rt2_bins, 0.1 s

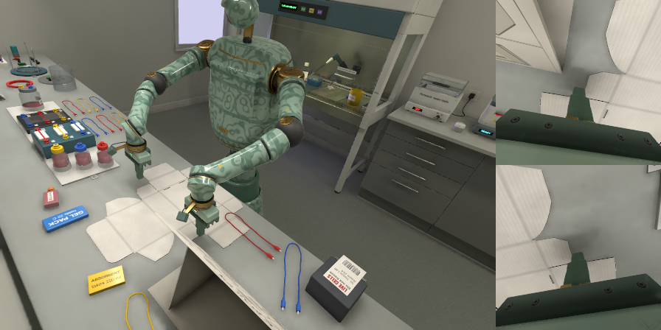R 557 -33 48, 1 -1 -100, 0 -100 1, 0. L 553 341 45, 0 0 -100, 0 -100 0, 0. Base. Camera 934 787 705, -66 -51 -55, -68 72 13

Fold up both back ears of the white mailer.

0 128 129 122 128 128 128 255 128 127 122 128 128 129 255 128 128 128
